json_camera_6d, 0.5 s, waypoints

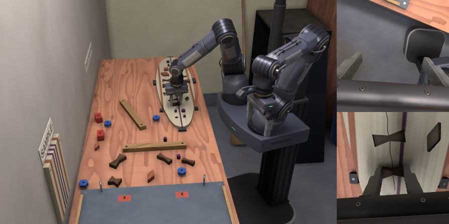R 40 -50 1994, -1 75 66, 98 -13 16, 37. L 320 42 1340, 2 84 55, -33 -51 80, 110. Base. Camera 1080, -2 -84 -54
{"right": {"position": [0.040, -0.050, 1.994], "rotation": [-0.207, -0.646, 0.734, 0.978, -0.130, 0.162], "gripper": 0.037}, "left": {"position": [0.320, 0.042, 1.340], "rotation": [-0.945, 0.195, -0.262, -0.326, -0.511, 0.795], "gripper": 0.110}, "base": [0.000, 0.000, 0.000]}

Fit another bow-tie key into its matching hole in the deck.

{"right": {"position": [0.041, -0.042, 2.000], "rotation": [-0.207, -0.646, 0.735, 0.978, -0.130, 0.162], "gripper": 0.026}, "left": {"position": [0.320, 0.042, 1.340], "rotation": [-0.945, 0.195, -0.262, -0.326, -0.510, 0.796], "gripper": 0.110}, "base": [0.000, 0.000, 0.000]}
